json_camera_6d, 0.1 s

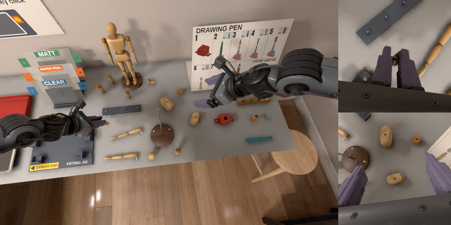R 125 -72 589, -51 3 86, 48 -82 32, 94. L -297 37 706, 37 -6 93, 73 64 -25, 14. Base. Camera 1529, 0 -36 -93
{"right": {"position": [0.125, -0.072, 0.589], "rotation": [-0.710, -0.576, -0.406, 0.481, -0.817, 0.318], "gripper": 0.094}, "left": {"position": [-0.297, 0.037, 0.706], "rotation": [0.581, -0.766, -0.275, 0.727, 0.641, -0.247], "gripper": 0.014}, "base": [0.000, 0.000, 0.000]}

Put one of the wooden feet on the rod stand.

{"right": {"position": [0.125, -0.072, 0.589], "rotation": [-0.710, -0.576, -0.406, 0.481, -0.817, 0.318], "gripper": 0.094}, "left": {"position": [-0.259, 0.026, 0.701], "rotation": [0.712, -0.623, -0.323, 0.545, 0.781, -0.306], "gripper": 0.000}, "base": [0.000, 0.000, 0.000]}
